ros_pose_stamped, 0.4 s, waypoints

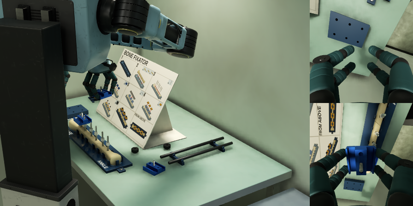R 288 -6 200, 0 -1 -100, -91 41 -1, 47, tips 18 -32 131, 19 31 131, -19 31 131, -19 -32 131. L 422 279 140, 0 0 -100, -95 30 0, 24, tips 19 20 131, 19 -20 131, -19 -19 131, -19 20 131. Base. Camera -1110 -796 795, 86 36 -37, 38 -92 0
right_pose: {position: {x: 0.2884, y: -0.0060, z: 0.1996}, orientation: {x: 0.543, y: -0.840, z: 0.006, w: 0.003}}
right_gripper: {position: 0.0470}
right_thumb: {thumb_x: 0.0185, thumb_y: -0.0322, thumb_z: 0.1307}
right_index: {index_x: 0.0186, index_y: 0.0310, index_z: 0.1308}
right_middle: {middle_x: -0.0186, middle_y: 0.0312, middle_z: 0.1310}
right_ring: {ring_x: -0.0186, ring_y: -0.0318, ring_z: 0.1312}
left_pose: {position: {x: 0.4225, y: 0.2788, z: 0.1401}, orientation: {x: -0.590, y: 0.807, z: -0.003, w: 0.000}}
left_gripper: {position: 0.0244}
left_thumb: {thumb_x: 0.0186, thumb_y: 0.0203, thumb_z: 0.1306}
left_index: {index_x: 0.0186, index_y: -0.0204, index_z: 0.1308}
left_middle: {middle_x: -0.0186, middle_y: -0.0195, middle_z: 0.1310}
left_ring: {ring_x: -0.0186, ring_y: 0.0197, ring_z: 0.1310}
base: {forward: 0.0000, left: 0.0000, turn_left: 0.000}

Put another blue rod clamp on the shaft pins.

right_pose: {position: {x: 0.2610, y: 0.0423, z: 0.1250}, orientation: {x: 0.454, y: -0.891, z: 0.001, w: -0.002}}
right_gripper: {position: 0.0319}
right_thumb: {thumb_x: 0.0185, thumb_y: -0.0236, thumb_z: 0.1294}
right_index: {index_x: 0.0186, index_y: 0.0178, index_z: 0.1278}
right_middle: {middle_x: -0.0186, middle_y: 0.0171, middle_z: 0.1280}
right_ring: {ring_x: -0.0186, ring_y: -0.0166, ring_z: 0.1281}
left_pose: {position: {x: 0.4224, y: 0.2789, z: 0.1400}, orientation: {x: -0.590, y: 0.807, z: -0.003, w: 0.000}}
left_gripper: {position: 0.0246}
left_thumb: {thumb_x: 0.0187, thumb_y: 0.0198, thumb_z: 0.1305}
left_middle: {middle_x: -0.0186, middle_y: -0.0194, middle_z: 0.1309}
left_ring: {ring_x: -0.0186, ring_y: 0.0201, ring_z: 0.1311}
